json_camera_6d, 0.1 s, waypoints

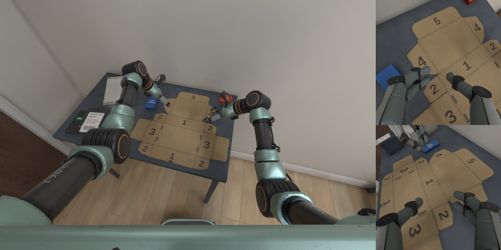R 103 -46 763, -64 16 76, 58 -54 60, 59, tips 0 -39 145, 12 37 146, -12 37 146. L -113 -115 818, 38 38 84, 61 58 -54, 30, tips 0 24 145, 12 -23 147, -12 -23 147. Base. Head 0 55. Camera 1475, 0 -57 -82
{"right": {"position": [0.103, -0.046, 0.763], "rotation": [-0.503, -0.826, -0.255, 0.584, -0.542, 0.604], "gripper": 0.059, "thumb": [0.000, -0.039, 0.145], "index": [0.012, 0.037, 0.146], "middle": [-0.012, 0.037, 0.146]}, "left": {"position": [-0.113, -0.115, 0.818], "rotation": [0.692, -0.721, 0.007, 0.611, 0.581, -0.537], "gripper": 0.030, "thumb": [0.000, 0.024, 0.145], "index": [0.012, -0.023, 0.147], "middle": [-0.012, -0.023, 0.147]}, "base": [0.000, 0.000, 0.000], "head": [-0.001, 0.960]}

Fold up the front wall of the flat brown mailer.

{"right": {"position": [0.104, -0.033, 0.782], "rotation": [-0.508, -0.821, -0.261, 0.582, -0.551, 0.599], "gripper": 0.059, "thumb": [0.000, -0.039, 0.145], "index": [0.012, 0.038, 0.146], "middle": [-0.012, 0.038, 0.146]}, "left": {"position": [-0.113, -0.102, 0.836], "rotation": [0.688, -0.725, 0.009, 0.617, 0.579, -0.532], "gripper": 0.030, "thumb": [0.000, 0.024, 0.146], "index": [0.012, -0.023, 0.147], "middle": [-0.012, -0.023, 0.147]}, "base": [0.000, 0.001, 0.000], "head": [0.011, 0.961]}
